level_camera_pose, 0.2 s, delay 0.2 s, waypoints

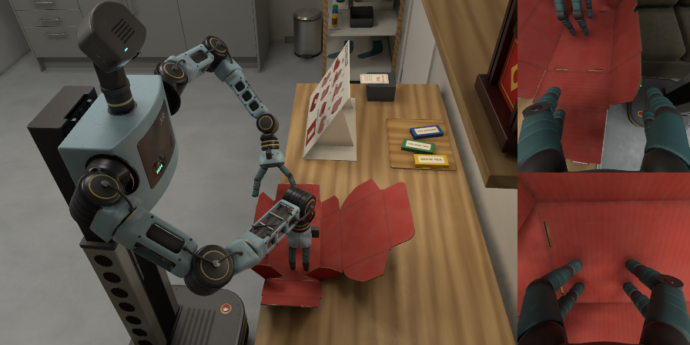R 40 1016 781, 0 100 0, 11 0 99, 57, tips 19 -37 131, 19 37 131, -19 37 131, -19 -37 131. L -23 990 1029, 6 71 -70, -100 10 2, 112, tips 19 66 131, 19 -66 131, -19 -66 131, -19 66 131. Base. Camera 1033, -5 66 75, 100 8 0
R510754445500600500511500599057t500500500i500500500m500500500r500500500 L494747507506571430400510502112t500500500i500500500m500500500r500500500 B500500500

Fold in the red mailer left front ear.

R510756445500600500511500599059t500499501i500501501m500505501r500501501 L506748502499568427400505506112t500499500m500500499r500499501
